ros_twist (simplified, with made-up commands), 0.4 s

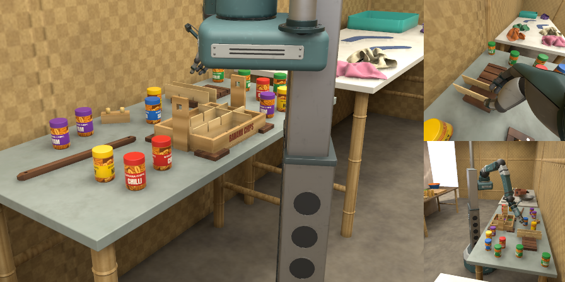R 284 -609 151, 57 -15 -81, -43 -89 -14, 25, tips 15 26 124, 21 67 125, 4 67 125. Base. Camera -16 1137 572, 13 -92 -37, -99 -13 -1

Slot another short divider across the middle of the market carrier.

twist: {linear: {x: 0.063, y: -0.188, z: -0.035}, angular: {x: -0.01, y: 0.07, z: 0.08}}
gripper: {position: 0.025}
thumb: {thumb_x: 0.000, thumb_y: 0.000, thumb_z: 0.000}
index: {index_x: 0.000, index_y: 0.000, index_z: 0.000}
middle: {middle_x: 0.000, middle_y: 0.000, middle_z: 0.000}
cmd_vel: {linear: {x: 0.000, y: 0.000}, angular: {z: 0.000}}
